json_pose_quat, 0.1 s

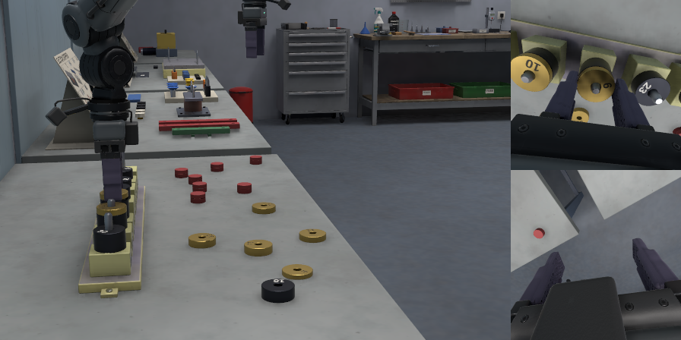R 348 -535 272, 0 0 -100, 0 -100 0, 94. L 414 358 102, 0 0 -100, 34 -94 0, 47. Base. Camera -71 1508 415, 20 -95 -22, -98 -20 -1
{"right": {"position": [0.348, -0.535, 0.272], "rotation": [0.000, -1.000, 0.000, 0.000], "gripper": 0.094}, "left": {"position": [0.414, 0.358, 0.102], "rotation": [0.000, 0.985, 0.170, -0.001], "gripper": 0.047}, "base": [0.000, 0.000, 0.000]}

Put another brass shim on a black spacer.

{"left": {"position": [0.414, 0.358, 0.099], "rotation": [0.000, 0.985, 0.170, 0.000], "gripper": 0.037}}
